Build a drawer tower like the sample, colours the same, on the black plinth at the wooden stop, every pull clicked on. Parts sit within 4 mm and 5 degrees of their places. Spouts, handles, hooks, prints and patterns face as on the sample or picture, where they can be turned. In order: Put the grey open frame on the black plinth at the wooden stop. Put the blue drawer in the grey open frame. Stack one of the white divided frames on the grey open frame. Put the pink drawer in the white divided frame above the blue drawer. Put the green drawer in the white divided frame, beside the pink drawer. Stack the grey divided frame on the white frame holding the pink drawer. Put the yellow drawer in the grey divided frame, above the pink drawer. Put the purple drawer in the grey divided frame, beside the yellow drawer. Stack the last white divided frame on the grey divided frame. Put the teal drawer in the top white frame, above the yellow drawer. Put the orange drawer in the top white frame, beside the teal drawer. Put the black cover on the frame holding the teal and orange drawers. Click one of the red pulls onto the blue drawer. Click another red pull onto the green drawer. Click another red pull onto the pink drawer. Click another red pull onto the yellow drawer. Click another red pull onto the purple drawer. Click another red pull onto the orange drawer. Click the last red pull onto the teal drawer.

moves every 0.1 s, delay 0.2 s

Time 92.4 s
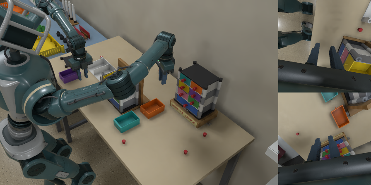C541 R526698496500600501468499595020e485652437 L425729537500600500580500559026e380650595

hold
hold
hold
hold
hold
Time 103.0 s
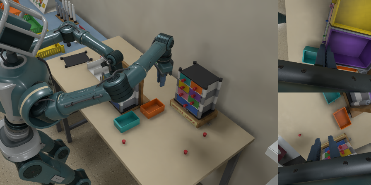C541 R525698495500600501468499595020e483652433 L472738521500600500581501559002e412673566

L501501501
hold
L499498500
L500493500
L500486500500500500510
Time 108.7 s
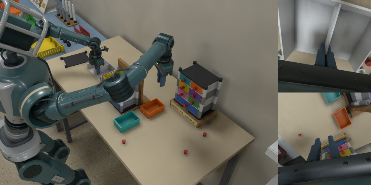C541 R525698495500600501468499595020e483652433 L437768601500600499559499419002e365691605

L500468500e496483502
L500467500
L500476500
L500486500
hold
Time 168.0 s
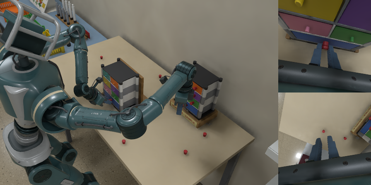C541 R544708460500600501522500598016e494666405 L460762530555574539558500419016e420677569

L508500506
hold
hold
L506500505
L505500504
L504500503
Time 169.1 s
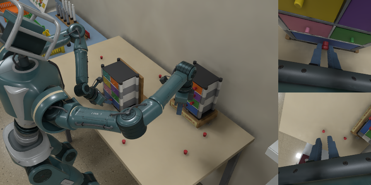C541 R544708460500600501522500598016e494666405 L460762531555574539558500419016e420677569

R510512504502495496500
R519521507505489492500 L502500502
R526530510507483487500 L500500499
R532537512507479483500 L496495496
R536541514507476480500 L492489494
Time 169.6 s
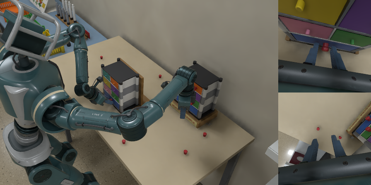C541 R550715463508599507510493599035e495668404 L460762531555574539558499419031e419677570

R538544515507474478500 L487487496498499501500
R538544515507475477500 L482488500494498502500
R538541515506476476500 L475492513487495503500
R538540515506477475500e504519506 L468497526480492504500
R533536514505481477500 L464502536477490504500
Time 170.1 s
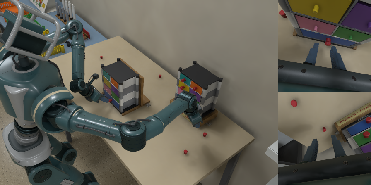C541 R569738470537588529461486591035e495679402 L453757530553577535560495420031e417674572

R526533512503485480500 L465504543477489502500
R517525509502491486500 L474502546481489498500
R509516505501495492500 L486499548485489494500e414511528
R504507502 L503494551488490492500e423520516
L517490552490491492500e443517507
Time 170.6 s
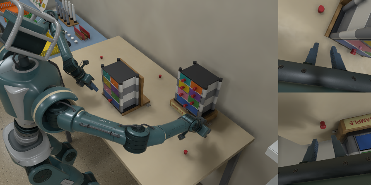C541 R583755477553570547435499576035e498690407 L437757551548587512574468441031e379673599

L525487548493493493500e471503501
L528487540495496495500
L522490529
R500500500 L514493517500499499500
L506497508
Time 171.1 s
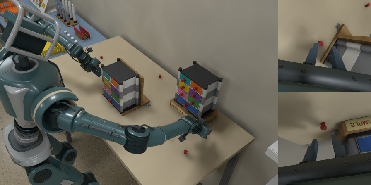C541 R584756477554569548434500575035e498691408 L448751576557582505575450457031e353678603

hold
L500500500
hold
R500501501
R501508502500500499500
R503515504
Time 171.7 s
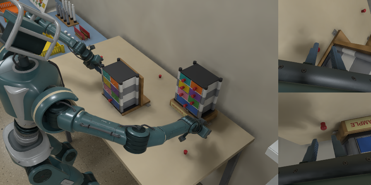C541 R583756477554569548434500575035e498691408 L451750579558581506575450457031e354677603

R504520505
R505519506
R505514504
R503509502
R501504501
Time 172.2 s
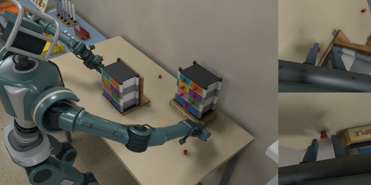C541 R585764480555569548434500575035e499696413 L451750579558581506575450457031e355677603

hold
hold
R500500499500500500465
hold
hold
hold
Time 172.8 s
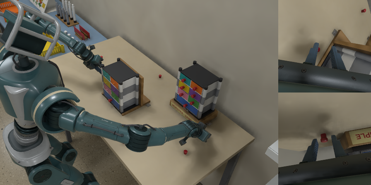C541 R586766480555569548434500575034e499697415 L451750579558581506575450457031e355677603

hold
hold
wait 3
R500496500
R500489500
R500481501
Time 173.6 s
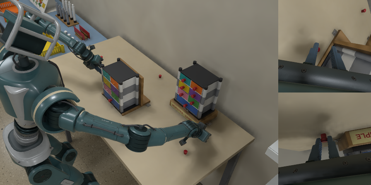C541 R586766480555569548434500575016e499697415 L451750579558581506575450457031e355677603

R500476501
R500479500
R500486500
R500494500
hold
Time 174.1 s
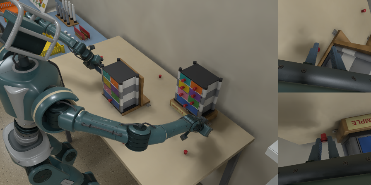C541 R586756480555569548434500575016e499692412 L451750579558581506575450457031e355677603

hold
R500500500
R499500501
R494499501498498499500
R486497502496495497500
R473495504491491493500
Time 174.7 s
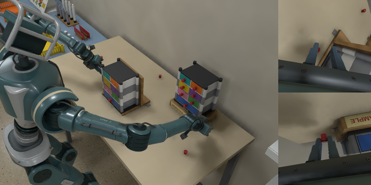C541 R585755480555569548434501575016e499692411 L451750579558581506575450457031e355677603

R461494506486486490500
R452494507480481488500
R446495507475478486500
R444496508472476485500e494490489
R443498509470474485500
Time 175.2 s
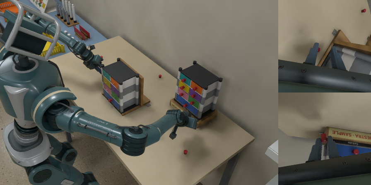C541 R566752483555571544420530552016e496686402 L451750579558581506575450457031e355677603

R444500509471474487500
R443503509471475488500
R443504510473475489500e507492516
R443505511474475490500e509494520
R444507511476476491500e510503524
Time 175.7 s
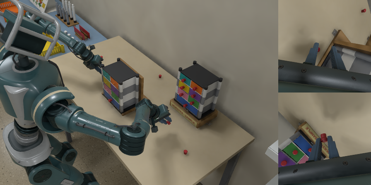C541 R534752487557576531424563486016e495682400 L451750579558581506575450457031e355677603

R445508512478476491500e511504531
R445507514480476492500e512498542
R444506515480476492500
R445505517481476492500
R445505519482475493500
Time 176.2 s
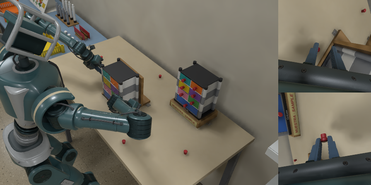C541 R503755493558577526456557431016e500681416 L451749579558581506575450457031e354677603

R446503522483473492500
R447499525484471491500
R450493530484468489500e484488571
R456489534484466488500
R469487534484468487500
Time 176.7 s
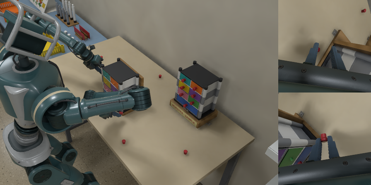C541 R473756505557576531508532406016e501681451 L451750579558582506575450457031e355677603

R482487531485471487500
R494490523489479491500 L500500500
R502494514493488495500
R504498506497495497500
R502500502
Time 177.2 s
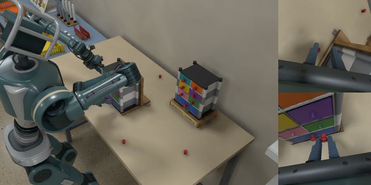C541 R462750520555573541558502419016e490669474 L451750579558581506575450457031e355677603

hold
hold
hold
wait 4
R502500501500500501500
R504500502
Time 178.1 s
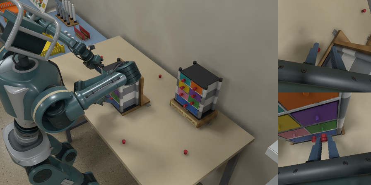C541 R462750521555572541560500420016e489668474 L451750579558581506575450457031e355677603

R504500503499500501500
R504500503
R505500504
R506500504
R505500504
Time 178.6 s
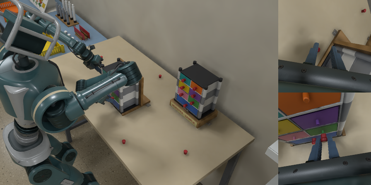C541 R464750522554574541560500420016e490667473 L451750579558581506575450457031e355677603

R504500503
hold
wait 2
R504500502
R505500504
R507500505
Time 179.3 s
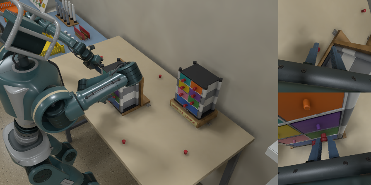C541 R466750523554574541560500420016e491667471 L451750579558581506575450457031e355677603

R508500506
hold
hold
R507500505
R505500504
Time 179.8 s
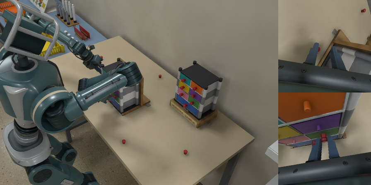C541 R466750523553575540560500420016e491666471 L450749578558581506575450457031e355677603

R504500503
R503500502
hold
R503500502
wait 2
R503500502501500499515 L500501500493497501504
L500502499485492502500
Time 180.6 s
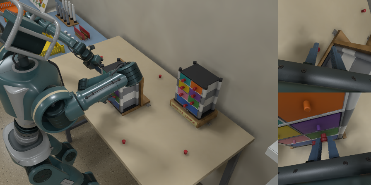C541 R466750523554574540560500420016e491667471 L451750579558581506575450457031e355677603

R501501501500500500500 L500502498476487505500
R499500499 L499503496469483508500
R496495497 L499502496466481509500
R493491495 L499502496466481511500
R491488491498500503500 L500502496466481512500
